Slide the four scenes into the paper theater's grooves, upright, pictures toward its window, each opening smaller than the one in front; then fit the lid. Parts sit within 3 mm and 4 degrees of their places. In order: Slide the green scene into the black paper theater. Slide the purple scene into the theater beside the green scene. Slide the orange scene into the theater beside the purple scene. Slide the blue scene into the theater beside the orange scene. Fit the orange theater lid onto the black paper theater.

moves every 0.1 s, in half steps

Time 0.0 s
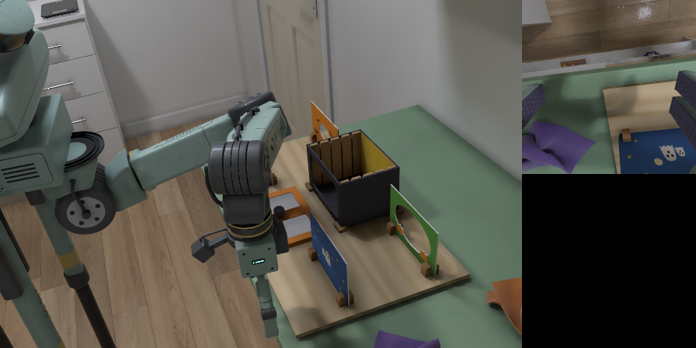C533 R481653398500600500482500598120e483622483

hold
R500482500e493474504
R500456500e479436508
R499428513e465410520
R496410528e464422522
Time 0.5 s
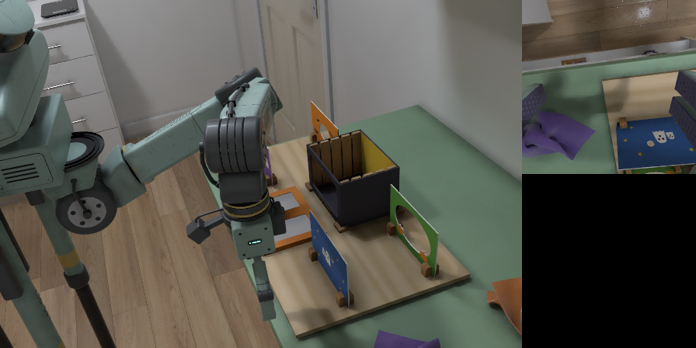C533 R481642400500600500482500598120e479611485

R493412553501498496500
R490436578502496489500
R488458599503494485500
R485472612505492485500
R485480614505492487500e446494595
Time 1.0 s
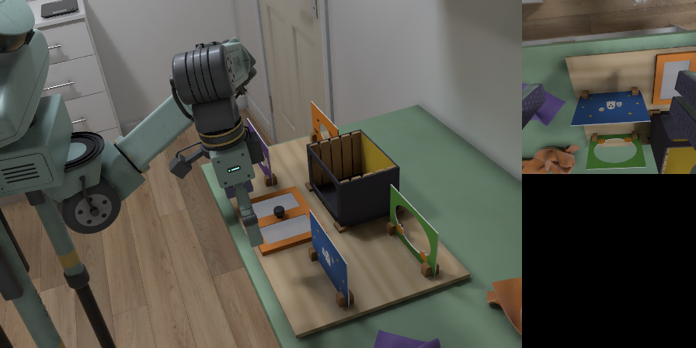C533 R478628423511599502477500597120e469603502

R485484615506494489500e425482602
R485484614506494489500e423490598
R483484612506494489500e413494592
R485484612506494489500e402494588
R485482614505494487500e385492585
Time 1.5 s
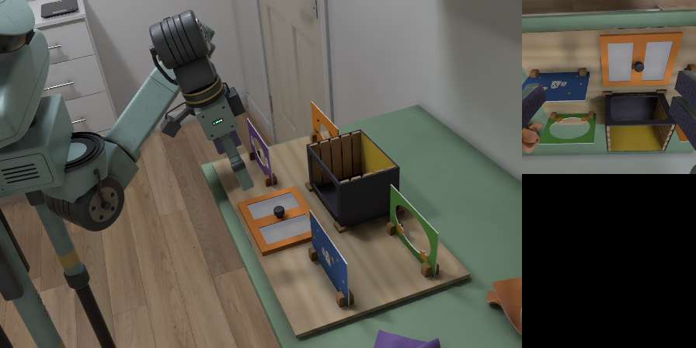C533 R474624452522597506472500596120e448601527

R485482603503494487500e387496573
R488486588504494491500e399500556
R492490567503496493500e420500537
R493494546503498495500e435494522
R497496525e455490511
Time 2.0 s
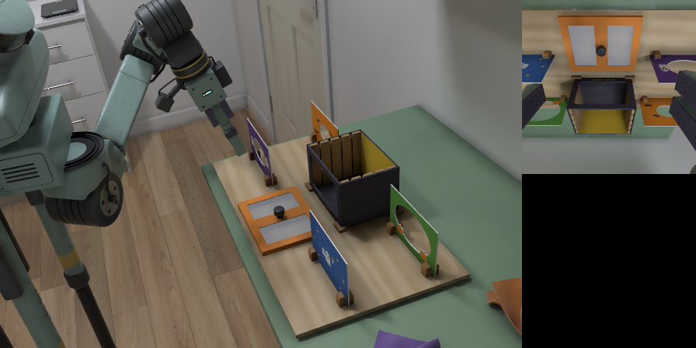C533 R471621470529595509469500595120e424601540

R498498511
R500500502
hold
R500500500500498500460
R509502496500504500460
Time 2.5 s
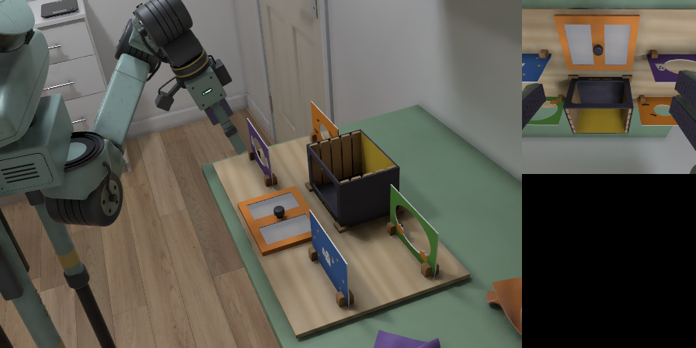C533 R471621471529595510469500595119e421600541

R525506491502514502460
R543512483503524505460
R554516476504532507460
R560516473504536507460
R562516473503538505460
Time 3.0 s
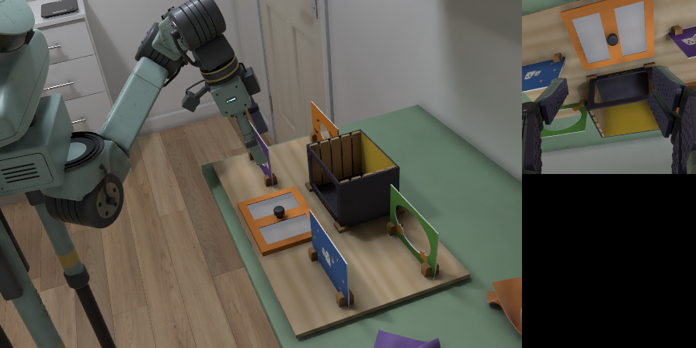C533 R484624466525597505494496600079e433603537

R562516475503536505460
R564518474503538505460e554516476
R564518472503538505460
R562516473503536505460
R562516475503536505464
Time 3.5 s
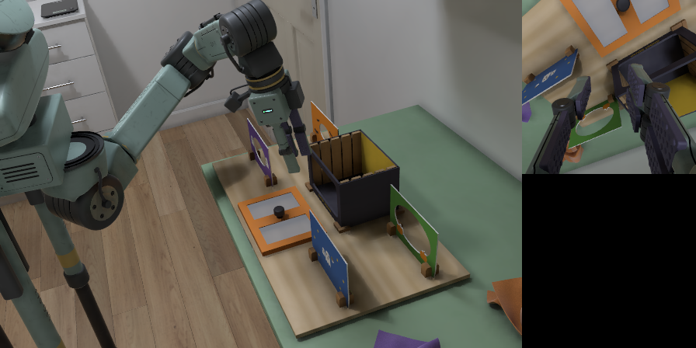C533 R500628459520598500528494596033e448607531

R564516474503538505500
R562516475503538505500e538500465
R564516472503538505500e529484463
R562516475503536505500e533490460
R564516474503538505500e542506456
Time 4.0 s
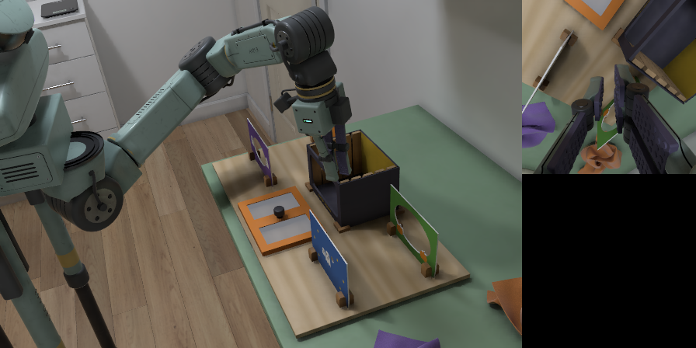C533 R517633452513599498558494581011e459608521

R564516474503538505500e545512452
R564516472503538505500
R562516473505536505500
R564518474505538505500
R564516474503538505500
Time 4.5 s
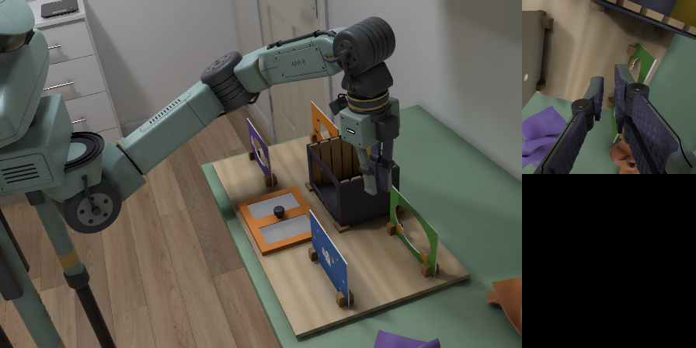C533 R533637445505600498583497556011e471611507

R560516475503536505500
R555514478503532505500
R547512482503528504500
R538510486502522502500
R526506488502516502500
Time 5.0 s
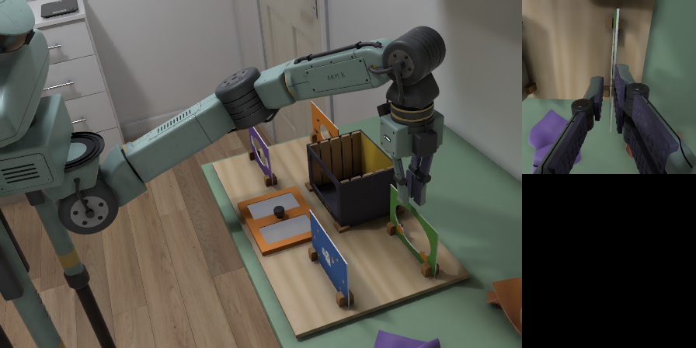C533 R546640440500600499594500534011e478614491

R515502495
R506500499e499492496
hold
hold
R500504500
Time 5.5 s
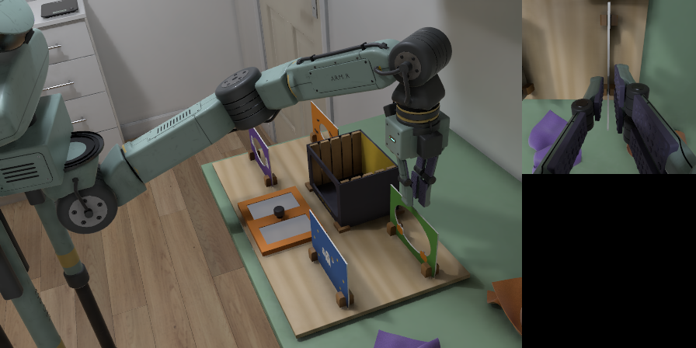C533 R547641439500600500595500532011e479613489

R500516498500502500500
R500528498
R500532498
R500526500
R500520500
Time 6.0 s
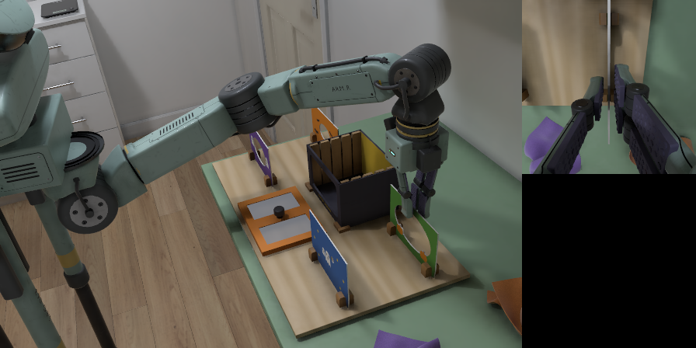C533 R547647439500600500595500531011e479616491

R500516500
R500510500
hold
hold
R500498500500500500489
hold
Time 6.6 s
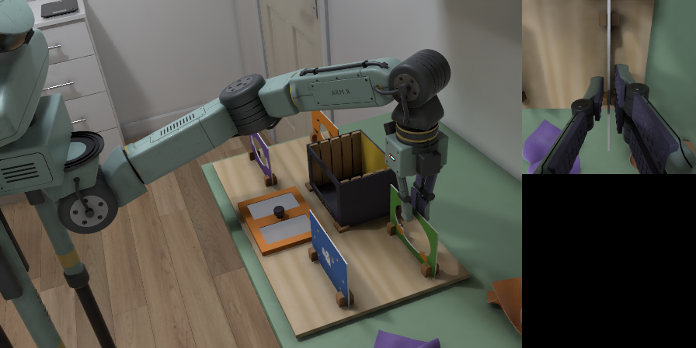C533 R547649439500600500595500531010e480617491

hold
hold
hold
hold
hold
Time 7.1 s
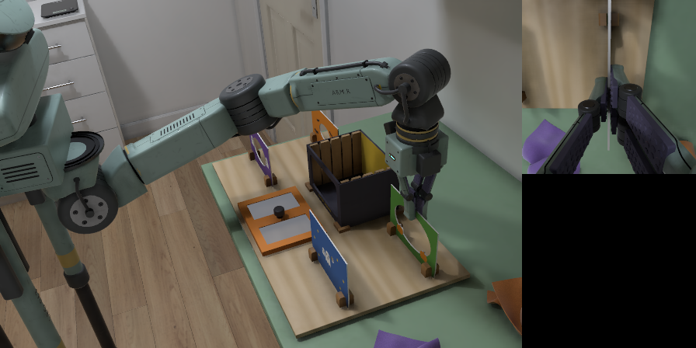C533 R547649439500600500595500531001e480617491

hold
R500496500
R500474500
R500444500
R500416500e491452467
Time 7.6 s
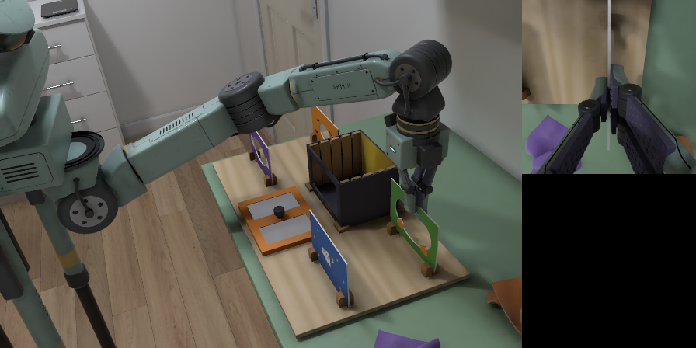C533 R547643439499600500595501531001e479615489

R496400503e487442460
R489394515e479434470
R476404532e468430494
R459434558e458446546
R445466579e453472590
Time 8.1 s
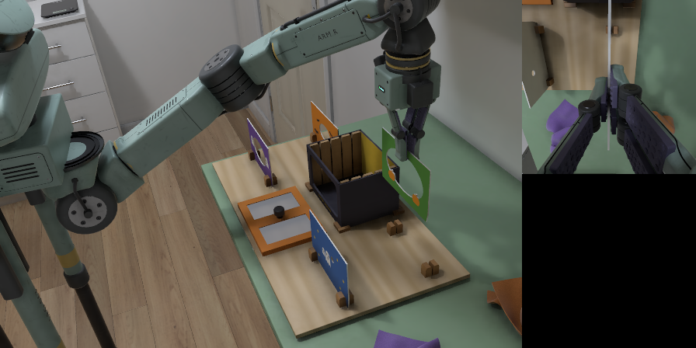C533 R542619445500600500595500531001e473599487

R437492591e450492611
R434502594e445504610
R433506592500500502500e443508600
R435508589e442510592
R443508577e447510577
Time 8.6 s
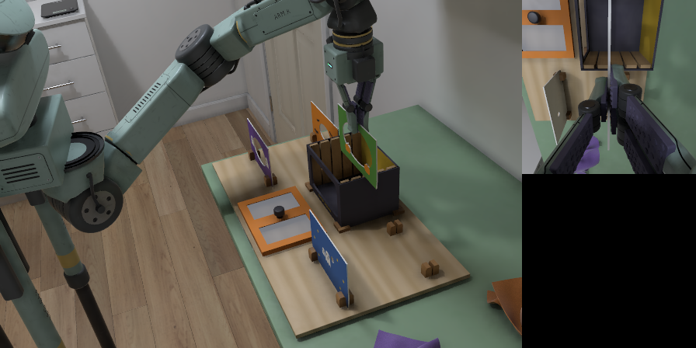C533 R525619469501600500595499531001e458599514

R454508563e455512559
R469508545e467510540
R478506531
R489502517
hold
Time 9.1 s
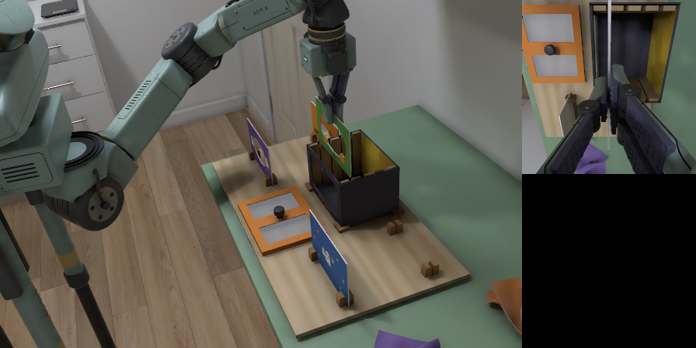C533 R517621480500600500595500531001e451601524

R500500500
hold
R500502500
R500510500
R500522498
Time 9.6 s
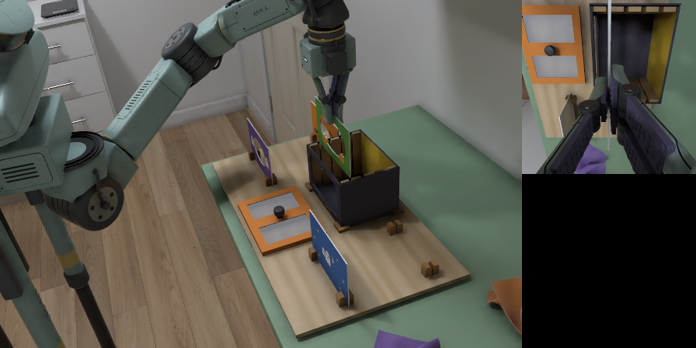C533 R517621480500600500595500531001e451601525

R500536500
R500548500
R500568500e495532524
R500584500e493536526
R500582500e491538526
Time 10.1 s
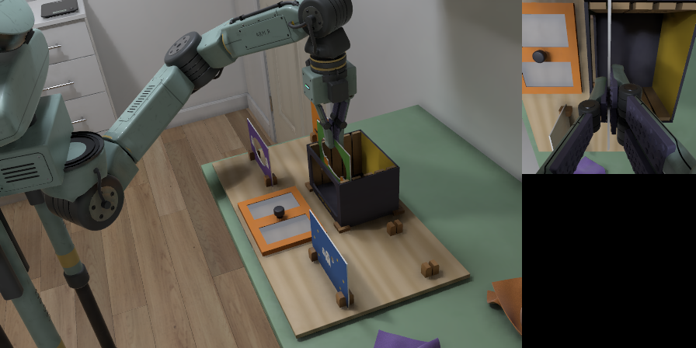C533 R517636480500600501595500531001e450608529

R500566500e496534519
R500546500e495526515
R500532500e500518508
R500518500e499508504
hold
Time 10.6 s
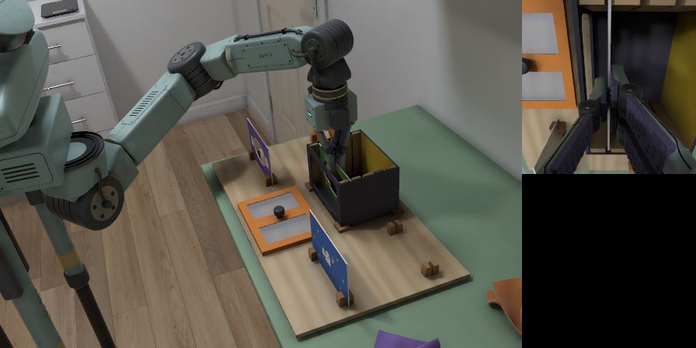C533 R517648480500600500595500531001e450614532

hold
R500502500498500500500
R500502500498500500510
R500502500500500500505
R500500500500500500500
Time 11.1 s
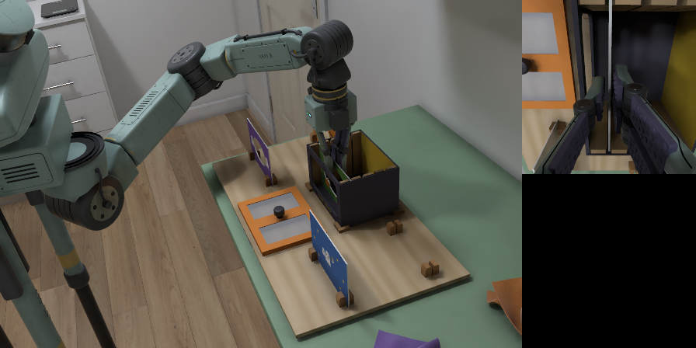C533 R517648480500600500595500531012e449614533

hold
R500494500
R500474500
R495452505
R475448526
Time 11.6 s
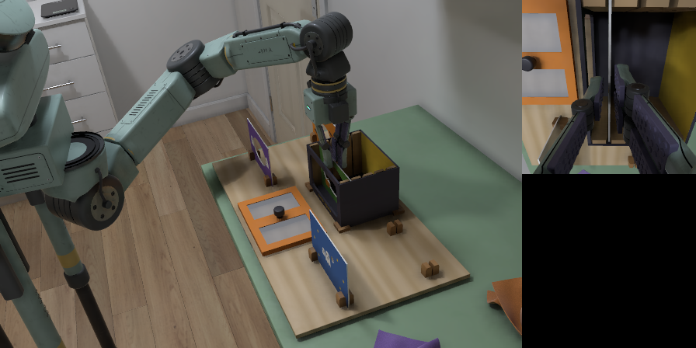C533 R517643480500600500595500531011e449612532

R449462550e447486532
R430482568e416482546
R424498575e398484550
R424506575e401496545
R424508575e403510543
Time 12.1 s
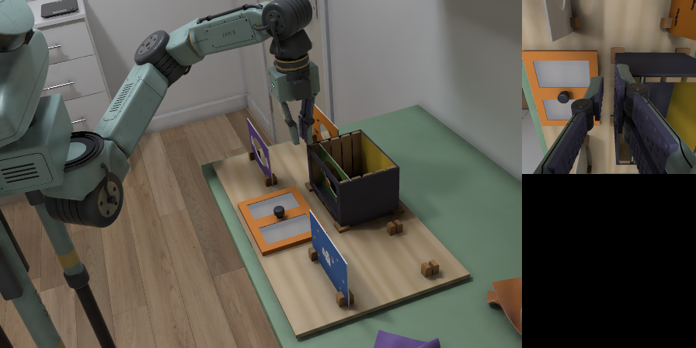C533 R500638496501600500595499531011e429609542

R422508578e394496532
R425508573e397496524
R434506565e414506518
R446506552e434518516
R463504536e448498505
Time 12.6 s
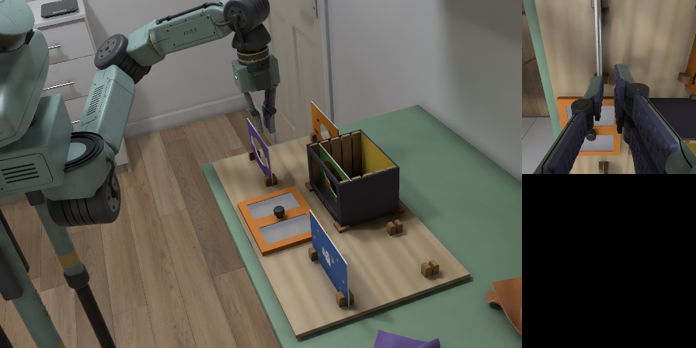C533 R482640514501600500595499531011e405611549

R475502526e458478495
R486500513e474480493
R497500505e491492496
hold
hold
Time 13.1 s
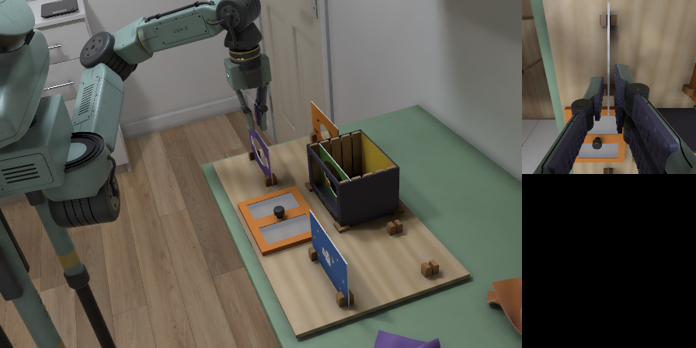C533 R479641517500600500595500531011e399608548

R500514498
R500530498
R500534500
R500528500
R500520500
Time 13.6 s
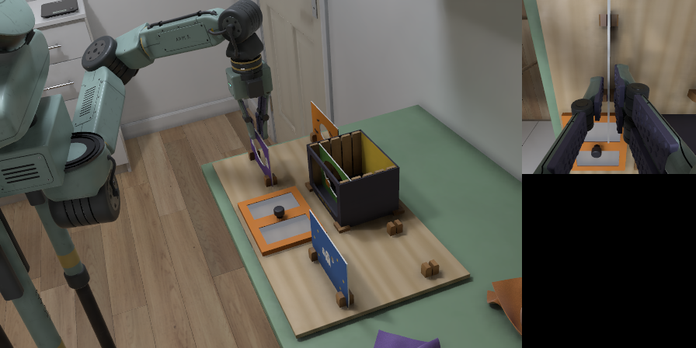C533 R479647517500600500595500531011e399611549

R500516500
hold
R500504500
hold
hold
R500500500500500500489
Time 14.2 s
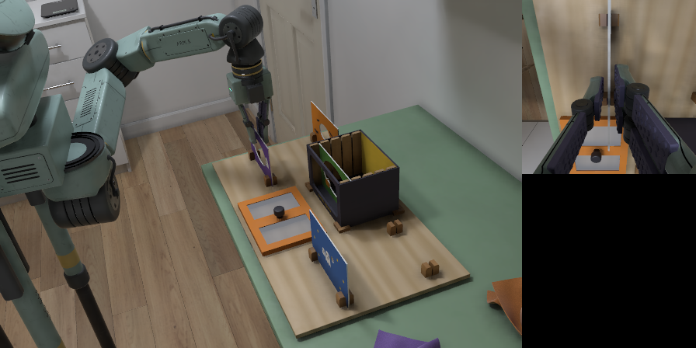C533 R479649517500600500595500531011e398612550

hold
hold
hold
hold
hold
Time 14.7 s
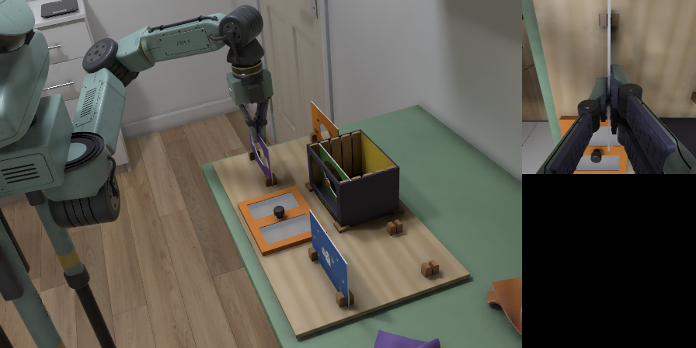C533 R479649517500600500595500531001e398612550

hold
hold
R500486500e499486496
R500460500e502476491
R509434494e513464485
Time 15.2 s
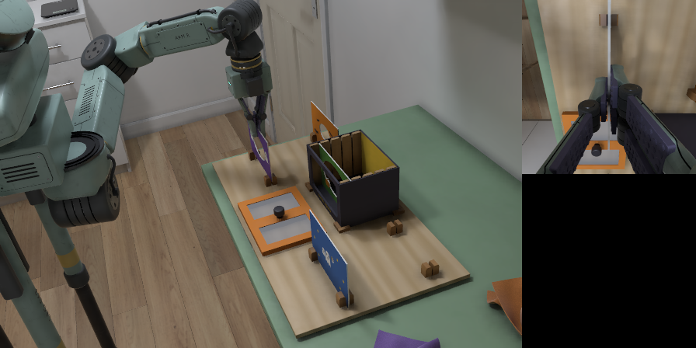C533 R479643517500600500595500531001e398610549

R521418483e532454479
R540416469e553448472
R556424456e571450467
R566434445e579452459
R572440442e580454454
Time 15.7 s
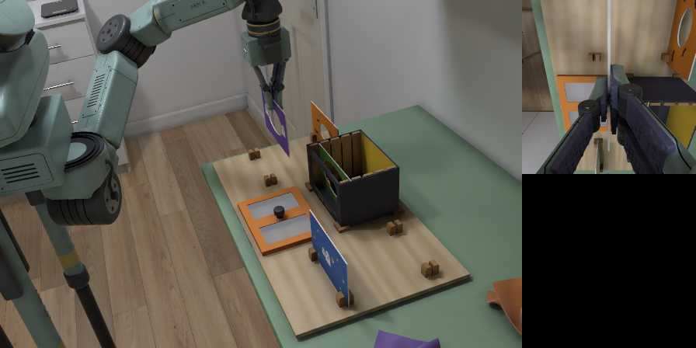C533 R492623507500600500595500531001e413597541

R575452439e582462452
R579472436e593488458
R582492434e600510461
R586504431e597510455
R579510436e580502453
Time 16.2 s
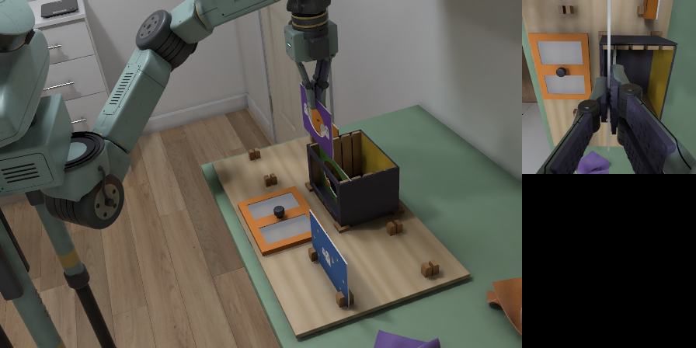C533 R513619490499600500595501531001e438594529

R564510446e560500457
R551510461
R535508472
R521506483
R509502494
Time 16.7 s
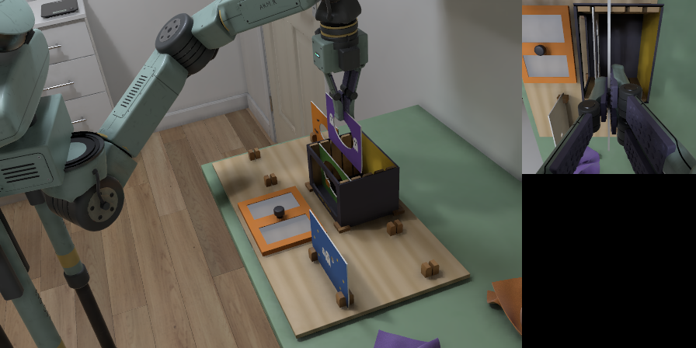C533 R523620481500600500595500531001e449594520

hold
hold
hold
R500512498
R500524500
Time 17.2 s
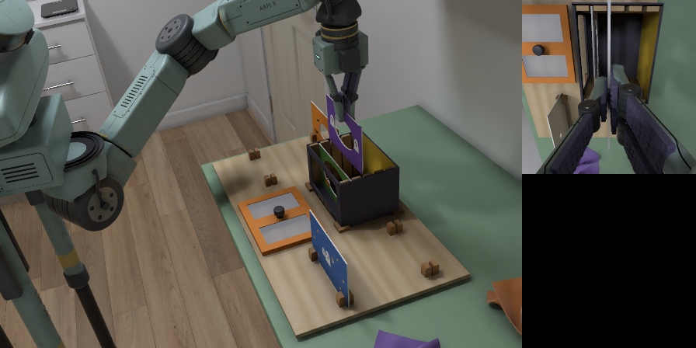C533 R523622481500600500595500531001e450595521

R500536500
R500548500e495516517
R500568500e494522522
R500584500e496532528
R500578502e497534525
